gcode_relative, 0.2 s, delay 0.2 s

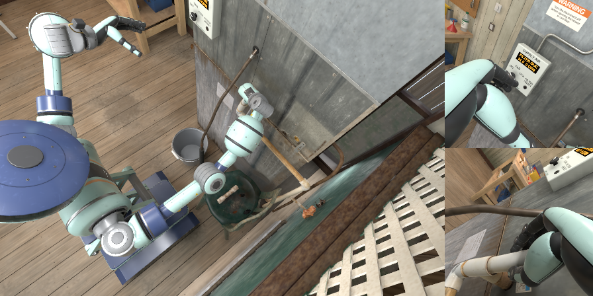R 764 -43 1099, 42 15 -90, 8 98 20, 18, tips 14 29 124, 23 62 125, 6 63 125, -10 43 56. L 458 202 1396, 69 -52 -51, -61 -79 -1, 96, tips 15 12 123, 21 -106 124, 4 -106 125, -13 -107 122. Camera 244 -409 1973, 30 26 -92, 77 -63 7

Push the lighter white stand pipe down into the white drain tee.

T1 G91 G1 X-0.2 Y-0.7 Z-5.9 A0.0 B0.0 C0.0 S3.0
